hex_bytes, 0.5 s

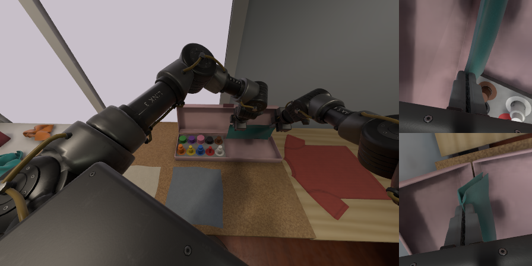R 399 507 529, 1 87 49, -2 49 -87, 2. L 196 507 535, 1 87 49, -2 49 -87, 2. Base. Head 30 47. Camera 1462, 0 73 68, 100 0 0

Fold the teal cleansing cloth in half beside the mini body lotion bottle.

7FA7E78608157FB801FFF8007EF85880B800801F48800800800800800
